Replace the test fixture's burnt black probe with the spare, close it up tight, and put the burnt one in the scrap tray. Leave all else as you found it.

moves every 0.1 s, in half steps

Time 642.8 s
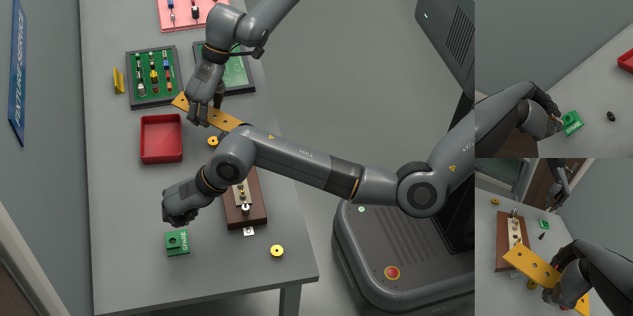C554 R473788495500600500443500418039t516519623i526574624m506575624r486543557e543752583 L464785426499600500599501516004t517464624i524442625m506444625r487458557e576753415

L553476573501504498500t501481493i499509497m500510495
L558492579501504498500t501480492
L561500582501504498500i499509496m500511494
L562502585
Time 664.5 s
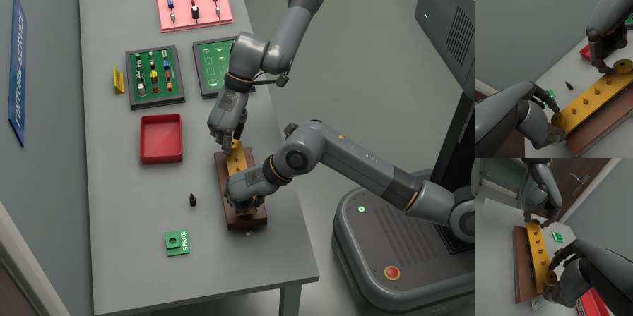C554 R486794477498600496447495415020t516522623i526571625m506544566r487542559e544757577 L493794436495600499599505510020t517479624i526430625m506455566r487458558e603769411

R532496513m500500506r500499506 L532496467m500500506r500502507
R513496519m500500506r500499505 L527496490i500499500m500500505r500501505
R483498526r500499504 L512498525m500501504e504502501
R468500538 L511502548m500501503
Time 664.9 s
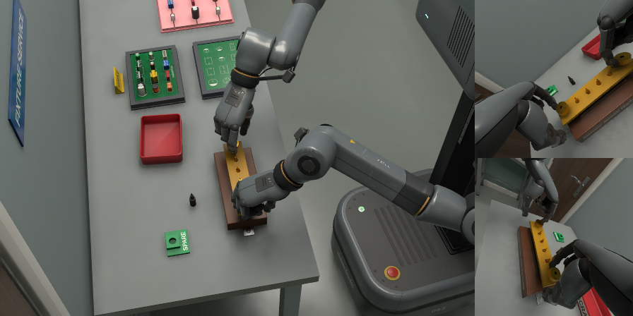C554 R489794479497600496448495415023t516520623i526576625m506544573r487540565e546757580 L498793432495600499599505511025t517481624i526423625m506456572r487460566e608769409

R470502551t501499500m500500501 L519502557i500507499r500500501
R489502551i499490499 L529500546i499513499m500500501
R514498534i499488499 L532498517i499516499
R527496501i500495499 L521498482i499509499
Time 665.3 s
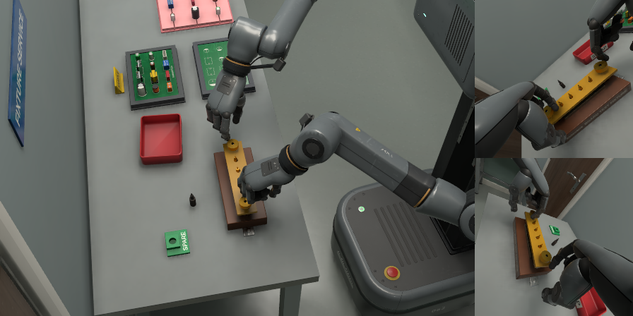C554 R485794490497600496447495415022t517519623i526572625m506544574r487540566e548755586 L502793442495600499599505510022t517481624i526428625m506456575r487460567e610771411

R530500474i500501500 L504502457i500501500
R527504458 L488502449i501497501
R522502453i501507501 L479502451i501492502
R507502456i501512502 L472504465i501486502
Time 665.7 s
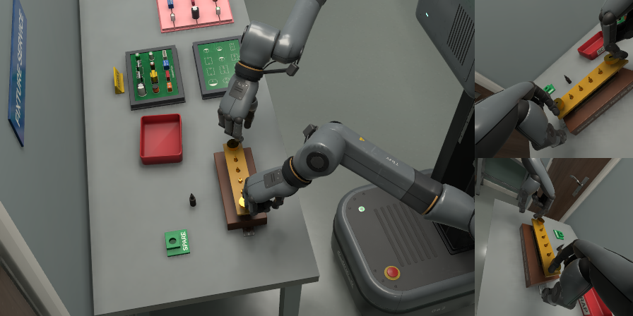C554 R492793483497600496447495415018t517519623i525564623m506544574r487540566e548757583 L502793433495600499599505510017t517481624i525438623m506456575r487460567e611769408

R488504468i501514502 L469506485i502485502
R472504495i501509501 L477504518i501488501
R467500523i500500501 L494500542500500500500i500499500
R471496541i500497500 L512496551i500503500
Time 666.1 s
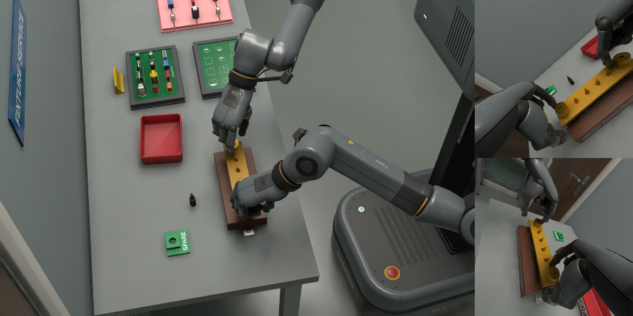C554 R487794480498600496448496415026t517519623i527580625m506544574r487540566e546757580 L498794434496600499599504511026t517481624i527419626m506456575r487460567e608769409

R479498548i500493499 L523498550i499508500
R494500542i499488499 L528500535i499513499
R513500530i499487499 L528498512i499515499
R527498501 L521498482i499508499
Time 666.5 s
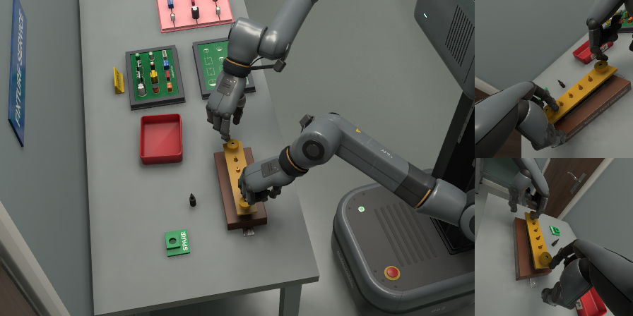C554 R485794489498600496447495415022t517519623i526572625m506544574r487540566e548755586 L502794441495600499599505510022t517481624i526428625m506456575r487460567e610771411

R531500479i500501500 L505500460i500500499
R528502461 L489502452i501497500
R524504453i501507501 L479504451i501492501
R507504454i501512502 L472504463i501487503
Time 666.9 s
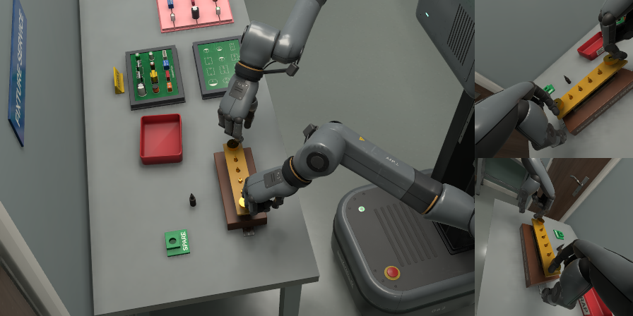C554 R492793483497600496447495415018t517519623i525564623m506544574r487540566e549758583 L502793433495600499599505510017t517481624i525438622m506456575r487460567e612769408

R488504468i501514502 L469506485i502485503
R472502497i501509501 L477504518i501488502
R469500523i500500501 L493500540i500498500
R472498539i500496500 L510496550i500503500
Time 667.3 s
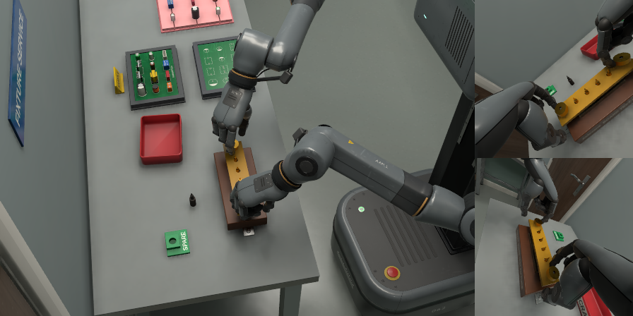C554 R487794480498600496448496415026t517519623i527580626m506544574r487540566e546757580 L498794434496600499599504510026t517481624i527420626m506456575r487460567e608769409

R478498547 L524498548i499508499
R493500544i499488498 L529500533i499513499e515504501
R513500530i499487498 L530498512i499514499e520500492
R527498501 L521498482i499509499e519498487
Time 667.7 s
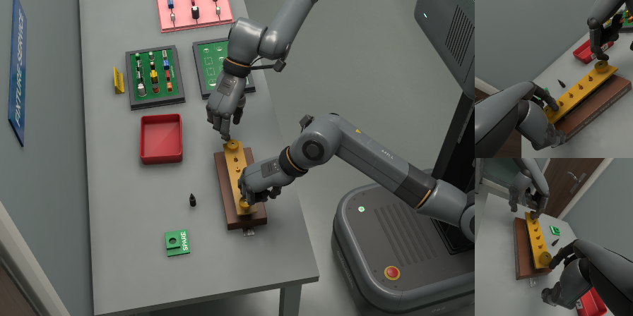C554 R485794489498600496447495415022t517519623i526571624m506544574r487540566e548755586 L502794441495600499599505510022t517481624i526428625m506456575r487460567e610771410

R531500477i500501500 L505502460i500501500
R528502461i500503501 L489502452i501497500
R524502453i501508502 L478502452i501492501
R507504456i501512503 L472504463i501487502
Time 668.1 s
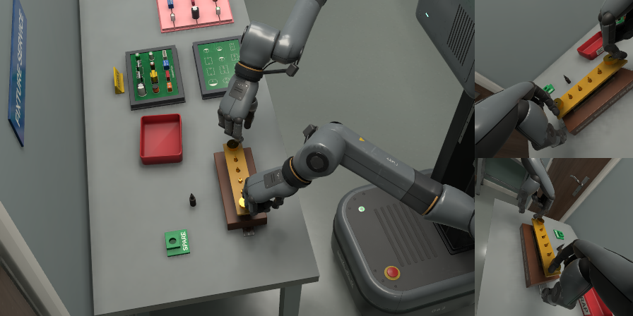C554 R492794483497600496447495415018t517519623i525564623m506544574r487540566e549758583 L502793433495600499599505510017t517481624i525438623m506456575r487460567e611769407

R488504468i501514502 L470506483i502484503
R472502497i501509501 L477504518i501487502
R469500523i500501500 L495500540i500498501
R472498539500500500500i500496500 L511496548i500504500
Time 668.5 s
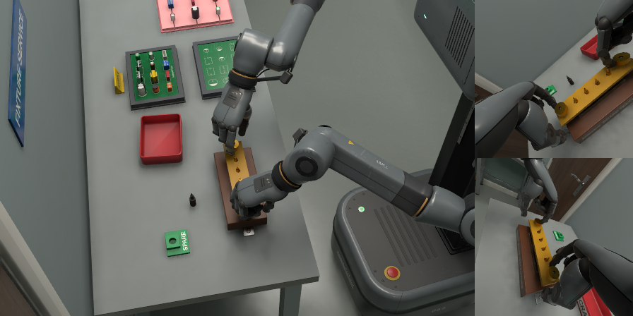C554 R487794480498600496448496415026t517519623i527580626m506544574r487540566e546757580 L498794434496600499599504510027t517481624i527419626m506456575r487460567e608769409

R478498545i499492499 L521498549i499508499
R494500542i499488499 L528500535i499513499
R513500530i499487498 L530498510i499514498
R527498503i500493499 L521498482i499509498
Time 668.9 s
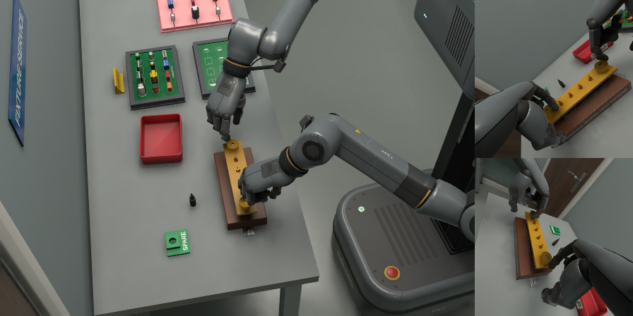C554 R484794488498600496447496415023t517519623i526573625m506544574r487540566e548755585 L501794441495600499599505510023t517481624i526426625m506456575r487460567e610771411

R531500477i500500501 L505500461i500501500
R528502461i500503501 L489502452i501497501
R524504453i501508501 L479504451i501492502
R507504456i501512502 L472504463i501487503
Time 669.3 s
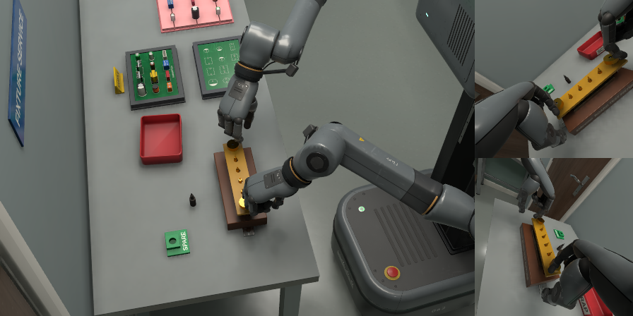C554 R492794483498600496447496415018t517519623i525563623m506544574r487540566e549758583 L502793433495600499599505510017t517481624i525438623m506456575r487460567e612769408

R491504465i501514502 L470506481i502484503
R486502485i501509501 L477504499i501487501
Ri500501500 Li500498500
Ri500498500 Li500504500
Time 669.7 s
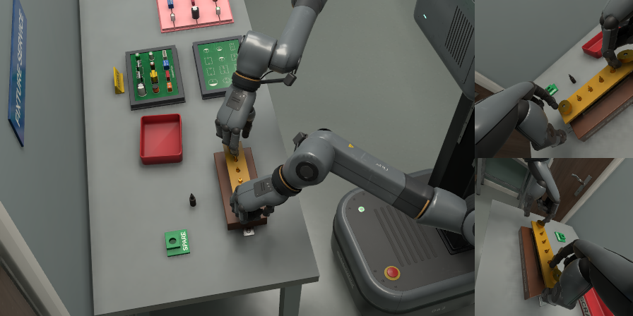C554 R490795478498600497447496415025t517519623i526577625m506544574r487540566e547758579 L498794431496600500599504510025t517481624i526422626m506456575r487460567e609769408

Ri500497500
hold
Ri500499500 Li500501499
Ri500499500 L497500501
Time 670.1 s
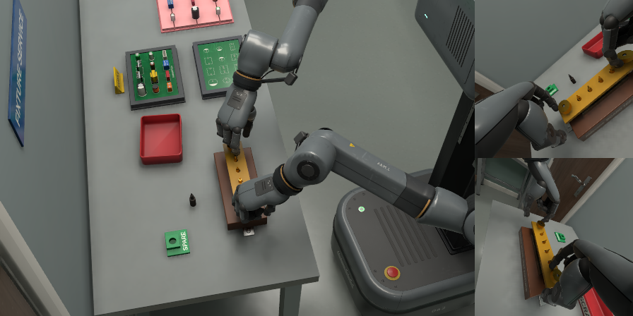C554 R490794478498600497447496415023t517519623i526574625m506544574r487540566e547758579 L498794431495600500599505510023t517481624i526427625m506456575r487460567e609769408

R499502502 L499500502
hold
hold
hold
hold
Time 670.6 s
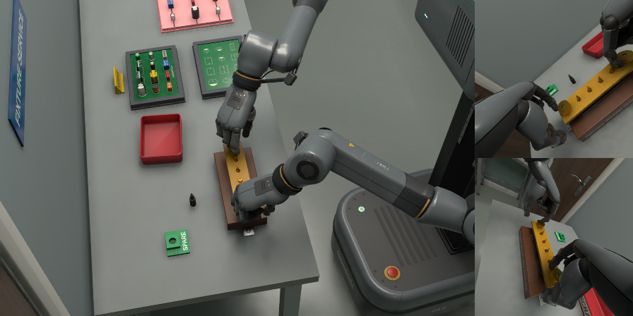C554 R490795479498600497447496415023t517519623i526573625m506544574r487540566e547758579 L498794431495600499599505510023t517481624i526427625m506456575r487460567e609769408

R486498510e493488508 L500500519
R471498522 L502498537
R466500537 L509498549
R472500550i500495499 L519500555i500507500
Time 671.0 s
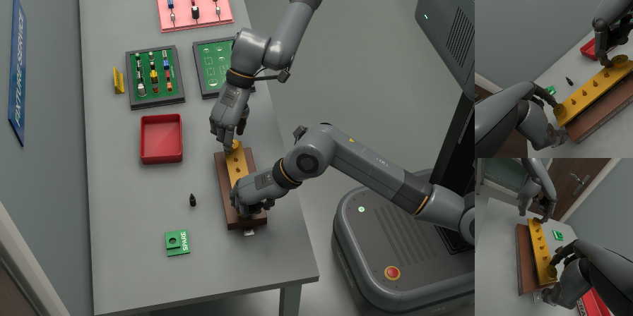C554 R485794481498600496448496415026t517519623i527580626m506544574r487540566e545756581 L498794435495600499599505511028t517481624i527417625m506456575r487460567e608770410

R492500548i499492499 L528500541i499512500
R512498532i499490498 L531498515i499514499
R525498500i500497499 L521498482
R529500476i500501500 L505502460i500499500
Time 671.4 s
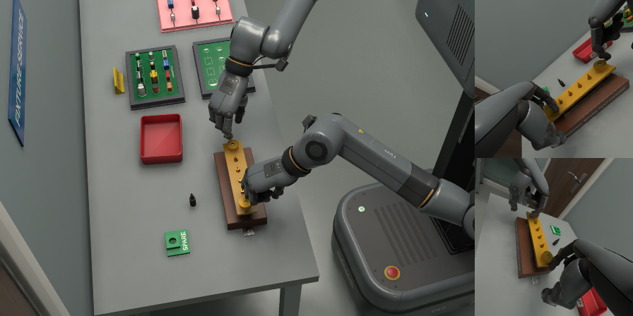C554 R487794488497600496447495415022t517519623i526570624m506544574r487540566e548755586 L503794440495600499599505510021t517481624i526430625m506456575r487460567e611771411

R528502461 L489502452
R526504450i501508502 L478504448i501491502
R509504450i501513503 L472506459i501486503
R487506464i502516503 L469508479i502483503
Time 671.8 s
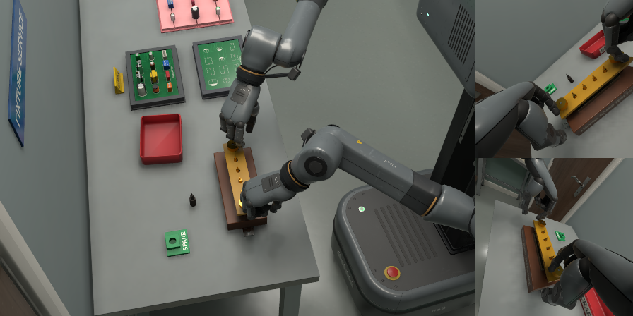C554 R492794480498600496447495415021t517519623i526569624m506544574r487540566e547757581 L501794431495600499599505510019t517481624i525434624m506456575r487460567e611769408

R472506497i501511501 L477506499i502486501
R468500525i500501500 L491498508i500498500
R471496541i500497500 Li500503500
R478498545i500493499 Li500505500
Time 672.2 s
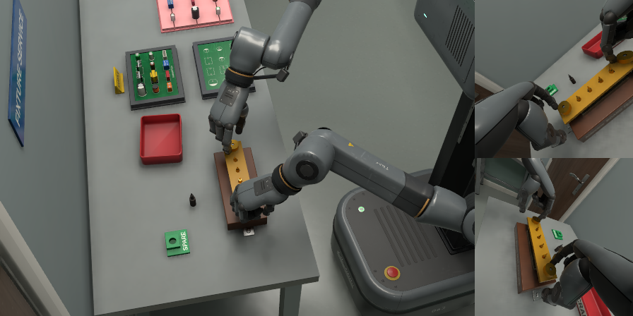C554 R485795482498600496448496415028t517519623i527583626m506544574r487540566e545756581 L498794431495600499599505510024t517481624i526424626m506456575r487460567e609769408

R493500540i499489499 L500500500
R509502529i499488499
R510500514i500493499
Ri500498500 L503500499
